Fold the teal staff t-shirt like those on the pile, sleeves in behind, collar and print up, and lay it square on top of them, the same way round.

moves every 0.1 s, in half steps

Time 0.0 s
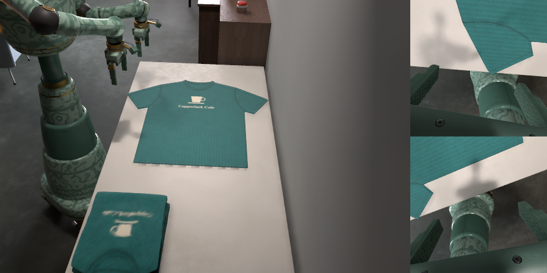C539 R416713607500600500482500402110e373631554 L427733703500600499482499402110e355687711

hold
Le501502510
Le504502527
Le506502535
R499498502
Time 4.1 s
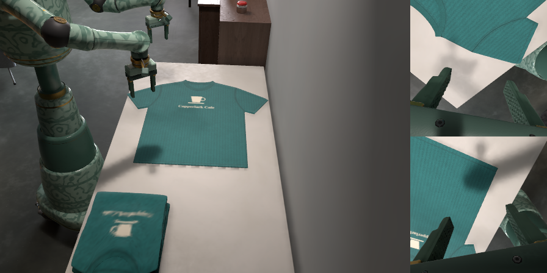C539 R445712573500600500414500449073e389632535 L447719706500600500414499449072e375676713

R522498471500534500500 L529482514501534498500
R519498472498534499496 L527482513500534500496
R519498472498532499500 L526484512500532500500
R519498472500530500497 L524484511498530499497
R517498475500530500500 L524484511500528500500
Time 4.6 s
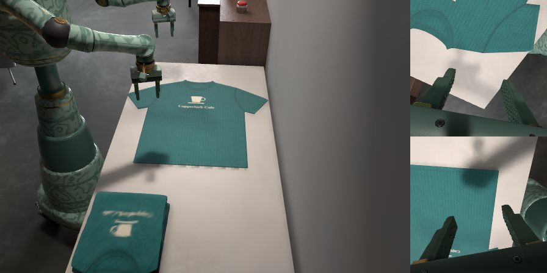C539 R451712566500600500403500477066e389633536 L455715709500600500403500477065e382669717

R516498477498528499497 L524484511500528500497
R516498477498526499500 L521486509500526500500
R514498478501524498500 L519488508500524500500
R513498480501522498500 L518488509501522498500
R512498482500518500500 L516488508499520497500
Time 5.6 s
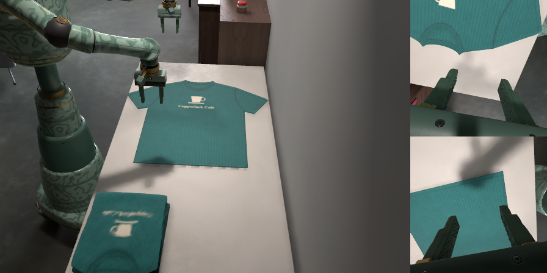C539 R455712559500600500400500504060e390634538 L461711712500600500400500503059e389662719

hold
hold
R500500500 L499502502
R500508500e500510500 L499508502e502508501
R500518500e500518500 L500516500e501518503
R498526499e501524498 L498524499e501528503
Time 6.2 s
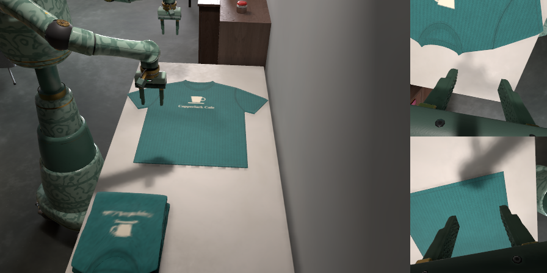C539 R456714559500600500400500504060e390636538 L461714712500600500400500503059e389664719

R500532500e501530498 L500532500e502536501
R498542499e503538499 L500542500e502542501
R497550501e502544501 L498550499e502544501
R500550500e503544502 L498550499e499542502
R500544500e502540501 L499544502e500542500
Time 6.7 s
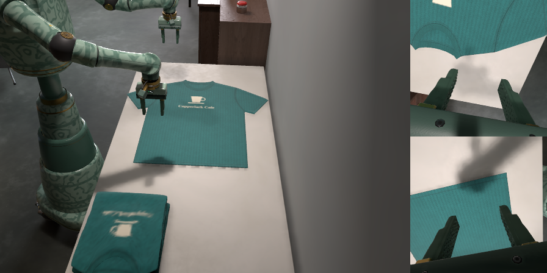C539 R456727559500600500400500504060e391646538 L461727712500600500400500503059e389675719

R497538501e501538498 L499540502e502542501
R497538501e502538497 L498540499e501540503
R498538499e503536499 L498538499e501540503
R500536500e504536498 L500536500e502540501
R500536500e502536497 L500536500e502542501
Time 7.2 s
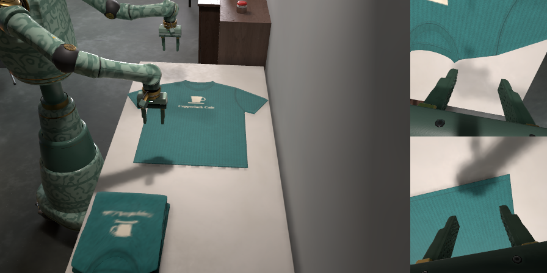C539 R456737559500600500400500503060e391656537 L461737712500600500400500503059e389686720

R500540500e502540497 L500540500e502542501
R500540500e502540497 L499540502e501542503
R497538501e502538497 L499538502e502542504
R498536499e503536495 L498536499e502542504
R500536500e502536497 L498536499e502542501
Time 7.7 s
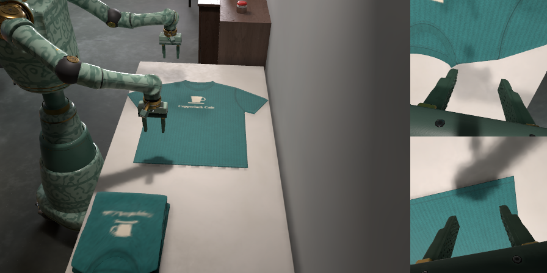C539 R456748559500600500400500504060e391666536 L461748712500600500400500503059e389697720

R499538502e504538498 L499538502e502542501
R499538502e503538495 L499536502e503542502
R498540499e503538495 L500538500e502542504
R498538499e503538495 L500538500e502542504
R500538500502500501500e503538495 L498540499e502542504
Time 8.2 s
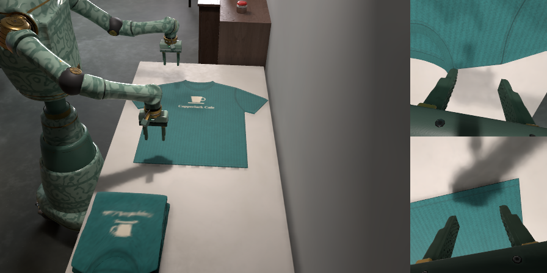C539 R455759559500600500400500504060e392676535 L461758712500600500400500503059e389709721

R500534500e503536495 L497536501e502542504
R500536500e504536493 L500536500e502542504
R500538500e504538493 L500538500e504544505
R497540501e503540492 L498540499e504546505
R497538501e503538492 L498538499e504544505
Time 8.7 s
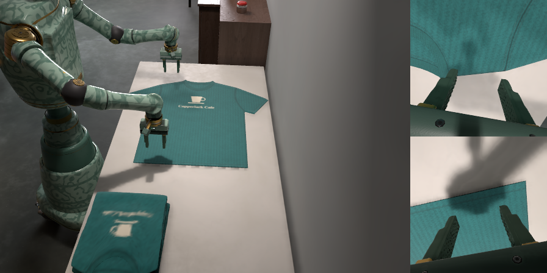C539 R455769559500600500400500504060e393687533 L461769712500600500400500503059e389721722

R500538500e504536493 L499538502e503542507
R500536500e504536493 L499538502e504542508
R500532500e502534489 L500532500e503542509
R498524499e503530488 L498522499e505538511
R498512499e501518491 L500512500e503524509
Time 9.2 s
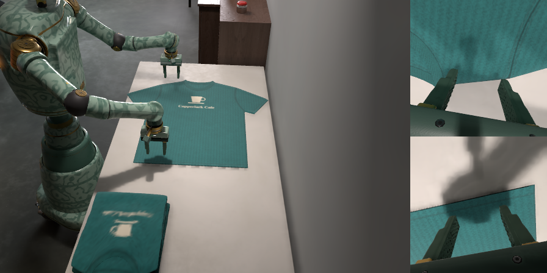C539 R456778559500600500400500504060e394696531 L461777712500600500400500503059e390732725

Le503506507
R499500502
L497500501
hold
hold
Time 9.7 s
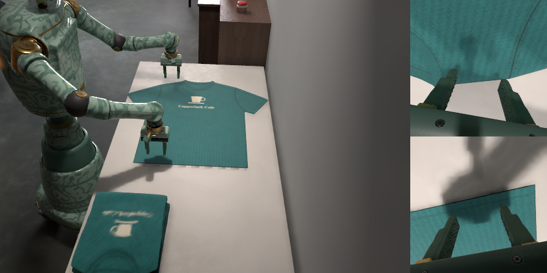C539 R456778559500600500400500504060e394697531 L461777712500600500400500503059e390733726

R497512501498500499500 L499512502
R497524505 L499524504
R497534505 L499534504
R498536506 L498538506
R496534507 L498536506
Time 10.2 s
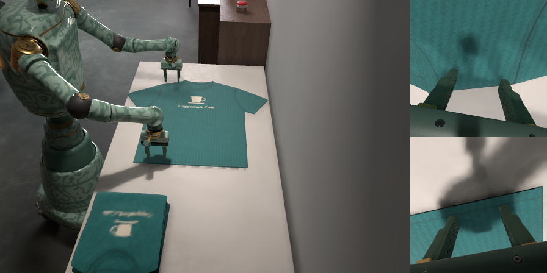C539 R455785560500600500400500504060e395700533 L461785713500600500400500503059e390734725

R497528505 L498528506
R498516503 L498516503
hold
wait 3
R498500499 L500500500
R498502499 L500502500
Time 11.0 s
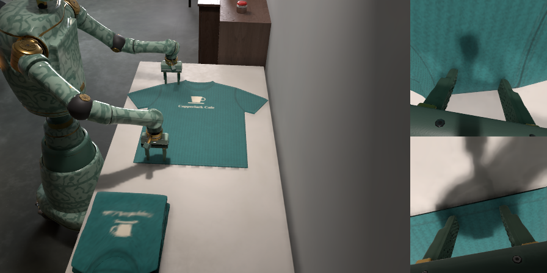C539 R455788561500600500400500504060e395702534 L461788714500600500400500503059e389734725

R500504500 L500504500
R500506500 L498506499
R499506502 L498506499
R497506501 L498506499
R498506499 L500504500
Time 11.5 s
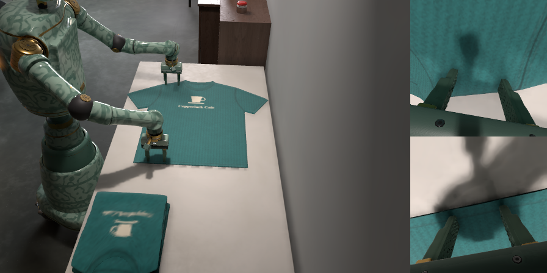C539 R455790561500600500400500504060e395703534 L461790714500600500400500503059e389734725

R500506500 L500504500
R500506500 L500506500
L500506500
L500506500
L500508500
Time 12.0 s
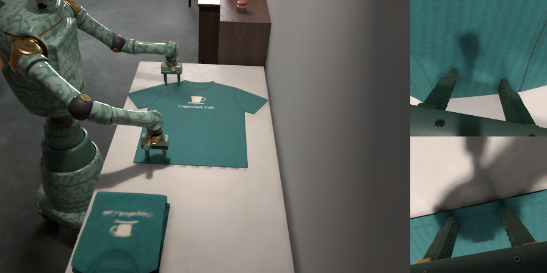C539 R455790561500600500400500504060e395704535 L461791714501600500400501503059e389734725

R498506499500500500493 L499506502502502501493
hold
hold
hold
R498504499500500500492 L497506501500498500493
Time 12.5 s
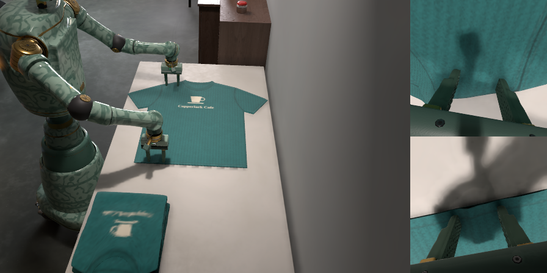C539 R455790561500600500400500504046e395704535 L461791714501600500400501504046e389734725

hold
R500506500500500500494 L497504501499500502493
hold
R498506499500500500492 L500506500502500501493
hold
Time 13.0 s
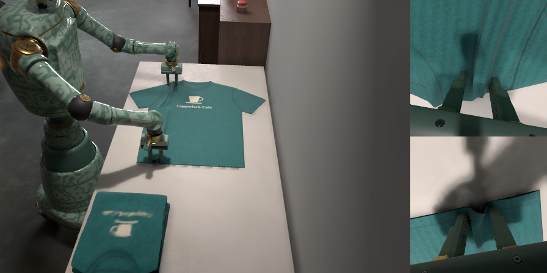C539 R455790561501600500400501504033e395704535 L461791714500600500400500504032e389734725

R498504499500500500493 L499506502500500500493
hold
R500506500499500502493 L497506501499500502493
hold
R498506499500500500493 L499506502502500501492
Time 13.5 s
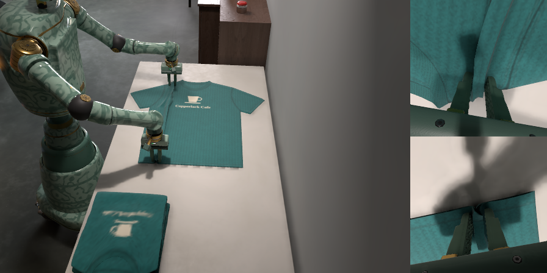C539 R455790561500600500400500504014e395704535 L461791714500600500400500504012e389734725

hold
R498504499500500500494 L497506501502500501495
hold
R499506497
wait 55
R501500498 L499500502
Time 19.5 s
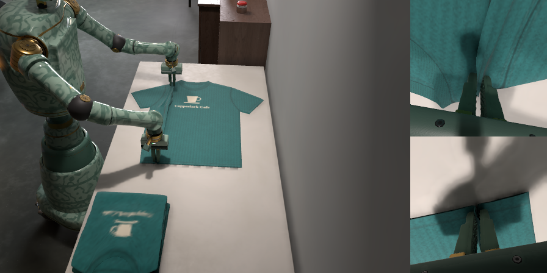C539 R455790561501600500400501504007e395704535 L461791714500600500400500504007e389734725

R501494498 L499494502
R501486498 L502486501
R503480499 L503478502
R504474498 L504472501
R506470499 L504470501
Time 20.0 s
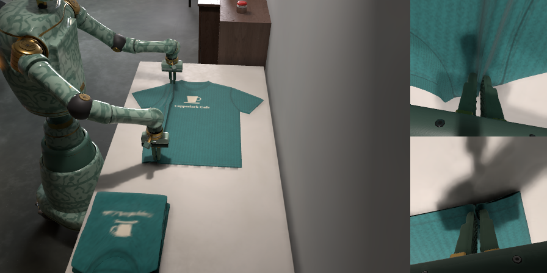C539 R456786561501600500400501504006e395701534 L462787714500600500400500504007e390733725

R508466498 L507466500
R508464498 L507464500
R508460498 L507460500
R508458498 L509456501
R511454498 L512452501
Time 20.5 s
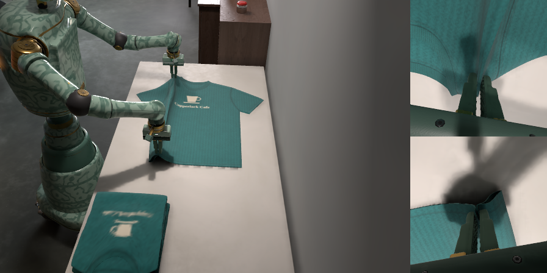C539 R458776560501600500400501504006e396696532 L464776714500600501400500504007e393731725

R513450499 L512452501499500502500
R513448499 L513450499
R514448500 L514448500
R514446500499500502500 L516444501
R516446498 L516444501
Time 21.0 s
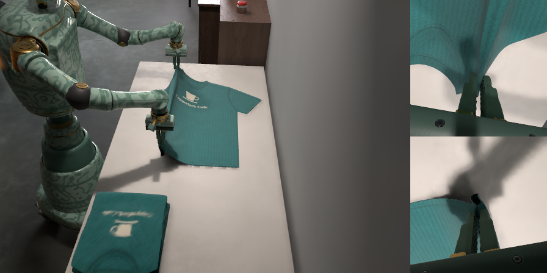C539 R461764560500600500400500504006e397689532 L468764714500600500400500504007e399724724

R517444499 L516446501
R518444498 L516446498
R518446498 L516446498
R516448498 L517446499e522456510
R514450500 L517448499e521452516
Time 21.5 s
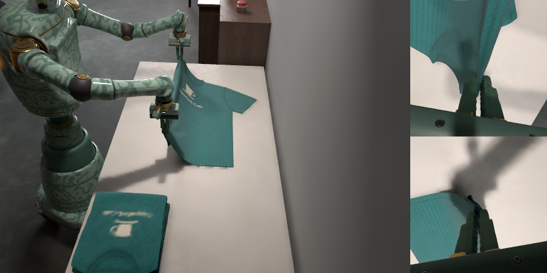C539 R467748560500600500400500503006e400681534 L473748714499600500400499504007e405715724

R516452498 L515452503e517454514
R516456498 L514456500e515456510
R516460498 L514458500498498499500e513456509
R513464499 L512464501e513460509
R510468499 L510468499e511464505
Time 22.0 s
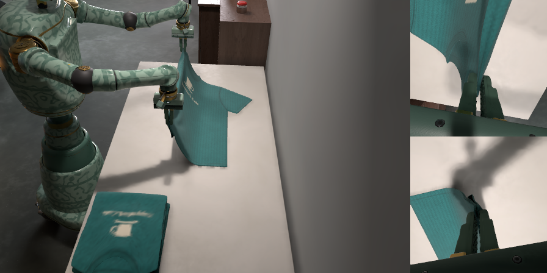C539 R471736559500600500400500503006e402676538 L477737714499600500400499503007e409703727

R509474501 L509474501500500500500e510472499
R507480500 L506478502
R503488499 L503488499
hold
R498498499
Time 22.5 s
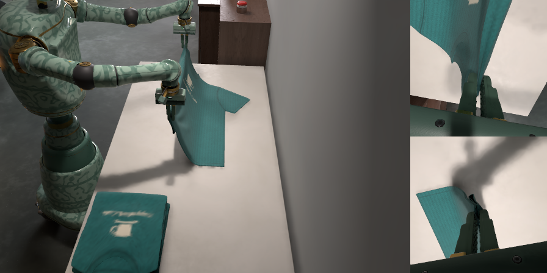C539 R473732560500600500400500503006e403673540 L479733714499600500400499503007e411699727

hold
L499498502
hold
hold
L498496503
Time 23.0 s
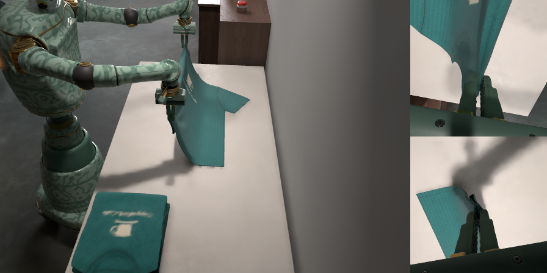C539 R473732560500600500400500503006e403673540 L479733714499600500400499503007e411699727

hold
hold
hold
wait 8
R490506501 L490506501
R480514501 L480514501501500498500
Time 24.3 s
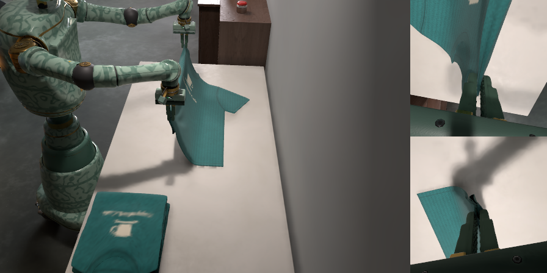C539 R472733560500600499400500503006e403674539 L478733714499600500400499503007e410699728

R473518501501500498500 L473520501e480518537
R473520501 L473520501499500497500e477516538
R471524500499500497500 L470524502
R468526501499500497500 L467526502499500497500
R463528502 L465530503
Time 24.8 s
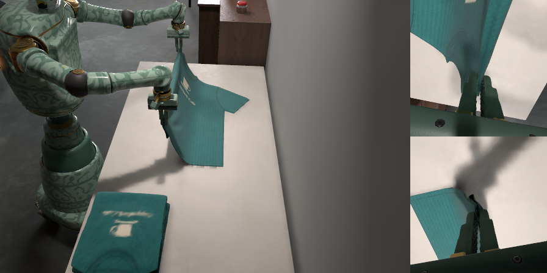C539 R465739560502600499400502503006e397677531 L471739714502600500400502503007e404706737

R463528502499500497500 L463530502499500497500
R460532502501500496500 L460530502499500497500
R458534501501500496500 L460532502499500497500
R456534502501500496500 L457536503501500496500
R456536502 L456538502501500496500
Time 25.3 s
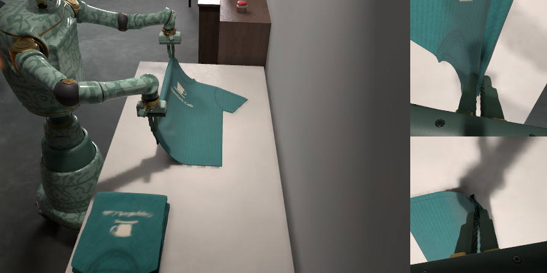C539 R454748560506600500400506503006e390681523 L460749715506600500400506503007e394713745

R454538501499500497500 L455538503501500496500
R454538501499500494500 L455538503499500494500
R453538502500500493500 L453538502e452530521
R452538504 L453540502501500496500
R451540501501500496500 L453540502501500496500
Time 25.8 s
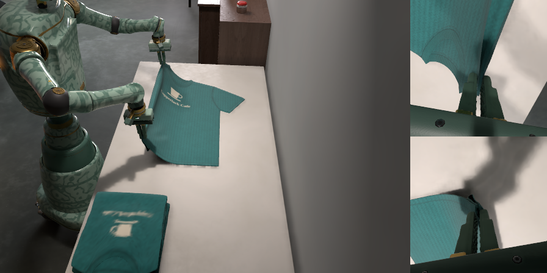C539 R442759561510599499401510503006e382686517 L448759715510599500401510503007e381721751

R451540501499500494500 L453540502499500494500
R451538501499500494500 L453540502499502494500
R453538502502500494500 L453538502501502496500
R456538502502500494500 L453538502501500496500
R456538502499500494500 L456538502500500493500
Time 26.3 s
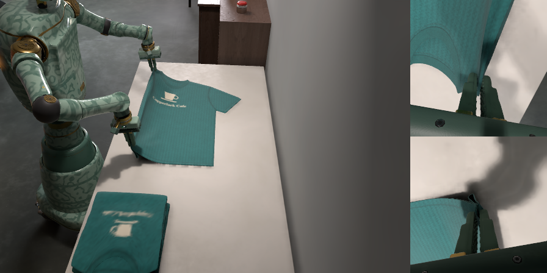C539 R431769561515599500401515504006e374690512 L436769716515599500401515504007e368725757

R456536502499500494500 L457536503500500493500e449514512
R457534500499500494500 L459534504499500494500
R461532501499500494500 L460532502501500496500
R463530502501500496500 L463532502501500496500
R465528503501500496500 L466530501501500496500
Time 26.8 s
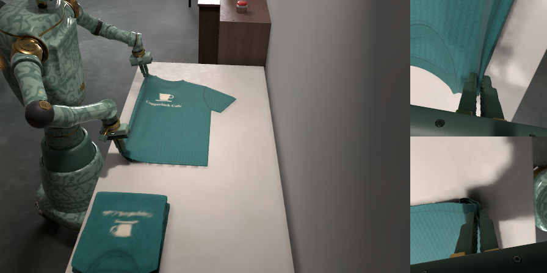C539 R419779561521598499402521504006e368694510 L424780716521598499402521504007e355728760

R467526502501500496500 L467528502501500496500
R468526501501500496500 L470526502501500496500
R471524500499500494500 L473522501499500497500
R476520501 L476520501499500497500
R478516500499500497500 L477518502499500497500
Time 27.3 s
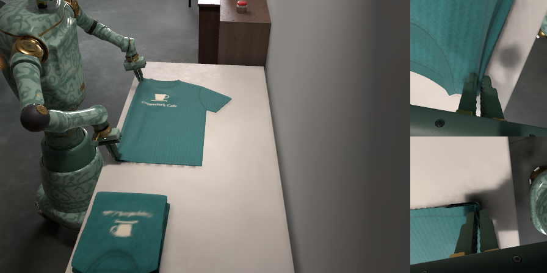C539 R411786562525597499403525504006e364697509 L417786716524597499403524504007e347727762

R487510501 L486510500499500497500
R494502501
hold
hold
hold
hold
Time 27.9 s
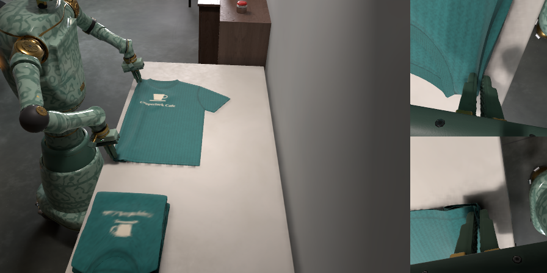C539 R409787562526597499403526504006e363698509 L415788716526597499403526503007e345727762

L500500500
L500502500
hold
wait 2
R500500500501498498516 L500498500500500500515
R501502498501498498518 L500498500500500500517
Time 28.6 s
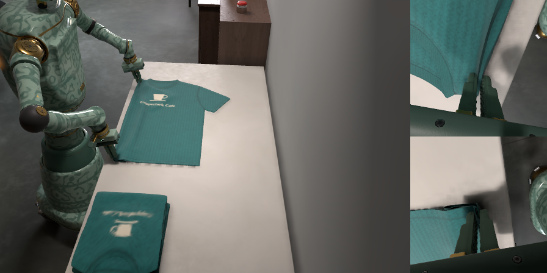C539 R409787562526597499403526503006e363697509 L415788716526597499403526503007e345727762

R498500499 L498498499
R496498499 L496498499
R490494501 L490494501
R483490501501500503500 L483490501e489494505
R480486501 L480484501501500503500
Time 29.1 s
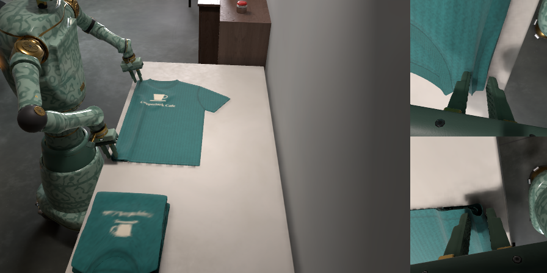C539 R407786562526597499403526503024e361697508 L413787716526597499403526503024e344726763

R482480502501500503500 L480480501
R487474501499500504500 L487474501501500503500
R493468500501500506504 L493468500501500506503
R496462499500500507500 L496462499500500507500
R496460499500500507500 L496460499500500507500
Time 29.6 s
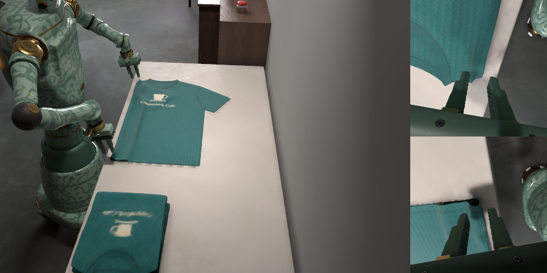C539 R404780562522598500403522503028e359693506 L410780716522597499403522504027e345722766

R497474501 L499472502
L499490502501500503500
hold
R500500500
hold
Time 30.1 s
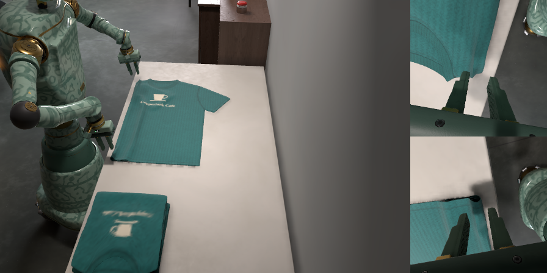C539 R404776562520598500402520503028e358692506 L410776716519598500402519504027e347720767

hold
R512488501501500503503 L513488499499500502503
R524476499499502504505 L526478498499500504506
R537470498499502504500 L535470497499500504500
R544470498499500504504 L543468497499500504504
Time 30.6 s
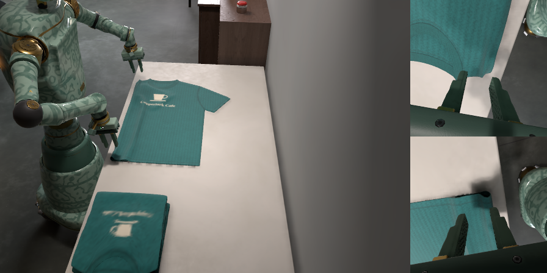C539 R410771562517599500402517504037e361691507 L416771716517599499401517504037e352720766

R553466499501500506500 L553466497499500504500
R562464498501500506505 L560464497500500507505
R570466496500500507500 L570464496500500507500e569508469
R579466497500500507504e555486525 L579466497500500507504e572506464
R586470497500500507500 L586468497501500506500e578500458
